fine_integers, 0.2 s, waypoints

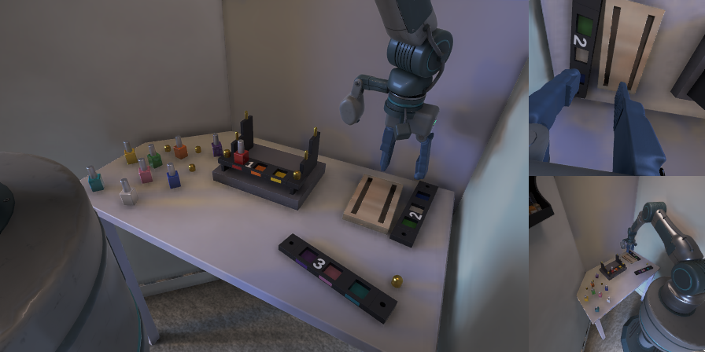R 637 -359 90, 11 -1 -99, 18 98 1, 57. Camera 7 -354 475, 73 35 -59, 42 -91 -1
63705,-35863,8958,2683,30213,24,5653

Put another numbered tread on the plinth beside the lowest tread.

65786,-40183,6958,2916,29951,-140,5653
